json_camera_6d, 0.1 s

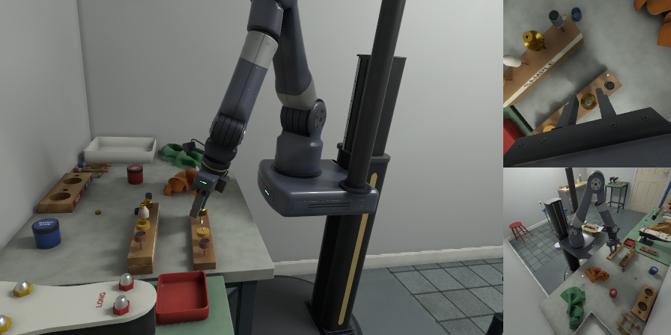R -138 105 790, -37 85 38, 20 -33 92, 36. Base. Camera 1242, 8 -94 -35
{"arm": {"position": [-0.138, 0.105, 0.790], "rotation": [-0.908, -0.417, 0.042, 0.195, -0.332, 0.923], "gripper": 0.036}, "base": [0.000, 0.000, 0.000]}

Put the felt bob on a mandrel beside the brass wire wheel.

{"arm": {"position": [-0.137, 0.099, 0.788], "rotation": [-0.908, -0.417, 0.042, 0.195, -0.333, 0.923], "gripper": 0.036}, "base": [0.000, 0.000, 0.000]}
